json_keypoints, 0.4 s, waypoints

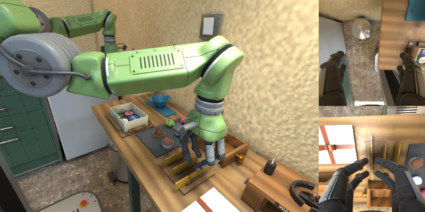R 429 -388 78, 0 0 -100, 0 100 0, 14, tips 18 -15 147, 18 15 146, -18 15 147, -18 -15 147. L 445 277 157, 0 0 -100, 0 -100 0, 126, tips 18 74 147, 18 -74 147, -18 -74 147, -18 74 147. Base. Camera 161 -583 388, 51 73 -45, 83 -56 3
{"right": {"points": [428.9, -387.5, 197.6, 428.8, -404.5, 77.6, 428.8, -370.6, 77.6], "thumb": [18.4, -15.0, 146.6], "index": [18.4, 14.8, 146.3], "middle": [-18.4, 14.8, 146.7], "ring": [-18.4, -14.8, 146.7]}, "left": {"points": [444.8, 276.5, 277.2, 444.6, 203.6, 157.1, 444.5, 349.7, 157.2], "thumb": [18.4, 74.0, 146.6], "index": [18.4, -74.1, 146.5], "middle": [-18.4, -74.1, 146.5], "ring": [-18.4, 74.1, 146.5]}, "base": [0.0, 0.0, 0.000]}

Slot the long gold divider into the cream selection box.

{"right": {"points": [428.5, -386.6, 156.2, 428.5, -403.6, 36.2, 428.5, -369.8, 36.2], "thumb": [18.4, -14.7, 146.2], "index": [18.4, 14.8, 146.0], "middle": [-18.4, 14.7, 146.7], "ring": [-18.4, -14.7, 146.7]}, "left": {"points": [444.2, 277.4, 277.8, 444.5, 203.7, 158.2, 444.5, 349.8, 157.4]}, "base": [0.1, 0.0, 0.000]}
